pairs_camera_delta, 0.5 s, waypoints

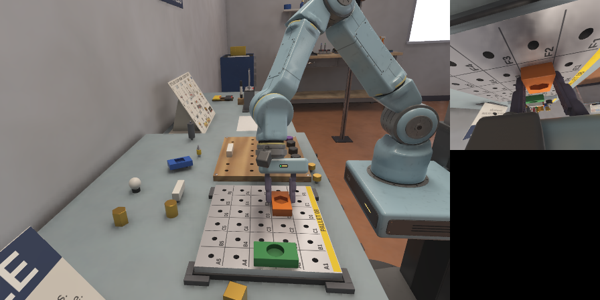R 104 105 608, 0 100 -3, 99 -1 -10, 39. Base. Camera 359, -5 -92 -38

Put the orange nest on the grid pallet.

position x=+0 y=+1 z=+1 rotation rx=-0.1 ry=-0.1 rz=+0.1 grip=+15 | base forward=+0 left=+0 turn_left=+0.0
